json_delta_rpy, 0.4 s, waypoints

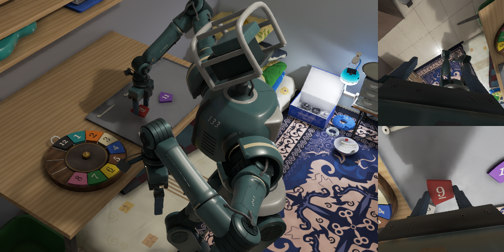R 256 -481 70, 0 -1 -100, -70 -71 0, 57. L 329 259 387, 0 0 -100, 0 -100 0, 110. Base. Camera 495 1154 1412, -20 -73 -65, -98 21 6

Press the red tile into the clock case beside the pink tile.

{"right": {"position": {"x": 64.6, "y": 58.0, "z": 25.1}, "rotation": {"roll": 0.1, "pitch": 0.1, "yaw": -0.2}, "grip": 0.42}, "left": {"position": {"x": 0.1, "y": -0.1, "z": 0.0}}, "base": {"forward": 0.0, "left": -0.1, "turn_left": 0.0}}
